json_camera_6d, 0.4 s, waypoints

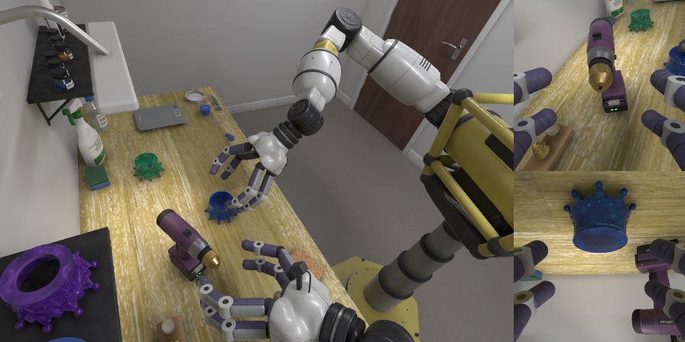R -95 57 898, -72 65 25, 41 69 -60, 126, tips 29 -76 234, 29 75 234, -29 75 234, -29 -75 234. L -62 239 624, -81 -17 57, 59 -32 74, 122, tips 29 76 235, 29 -72 234, -29 -72 234, -29 72 234. Camera 814, 10 -69 -72
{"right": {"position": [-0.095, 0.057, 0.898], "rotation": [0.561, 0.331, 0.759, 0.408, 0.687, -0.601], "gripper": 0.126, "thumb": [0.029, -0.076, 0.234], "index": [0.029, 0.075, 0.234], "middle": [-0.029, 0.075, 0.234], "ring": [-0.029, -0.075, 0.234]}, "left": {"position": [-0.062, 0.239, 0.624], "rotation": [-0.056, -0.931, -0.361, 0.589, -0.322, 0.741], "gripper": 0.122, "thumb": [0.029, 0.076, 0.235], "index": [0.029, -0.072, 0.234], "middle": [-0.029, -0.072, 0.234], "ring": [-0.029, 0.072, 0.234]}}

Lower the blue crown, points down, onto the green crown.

{"right": {"position": [-0.115, 0.077, 0.907], "rotation": [0.562, 0.331, 0.758, 0.408, 0.687, -0.602], "gripper": 0.110, "thumb": [0.029, -0.069, 0.234], "index": [0.029, 0.066, 0.234], "middle": [-0.029, 0.066, 0.234], "ring": [-0.029, -0.066, 0.234]}, "left": {"position": [-0.062, 0.239, 0.624], "rotation": [-0.057, -0.932, -0.359, 0.588, -0.322, 0.742], "gripper": 0.112, "thumb": [0.029, 0.071, 0.235], "index": [0.029, -0.067, 0.234], "middle": [-0.029, -0.067, 0.235], "ring": [-0.029, 0.067, 0.235]}}
